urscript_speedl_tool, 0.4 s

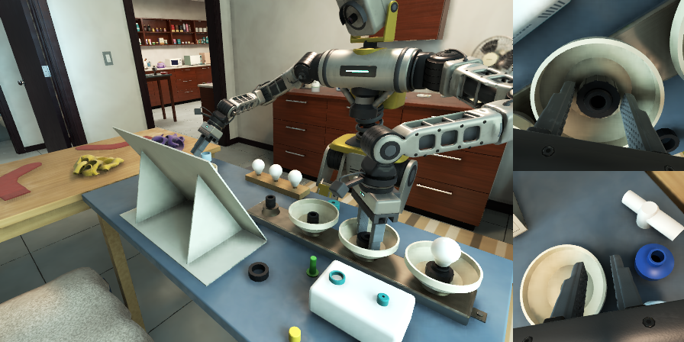R -250 367 1039, -61 72 -33, -49 0 87, 27. L 225 381 499, 0 100 1, -7 -1 100, 51. Base. Camera 450, -1 40 92, 100 4 0

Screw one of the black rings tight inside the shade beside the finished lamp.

speedl(in_tool([0.000, 0.000, 0.000, 0.00, 0.00, 0.00]), a=5) # right
rq_move(193) # right
speedl(in_tool([0.000, 0.000, 0.001, 0.02, 0.00, -2.24]), a=5) # left
rq_move(137) # left
set_base([0.000, 0.000, 0.000])
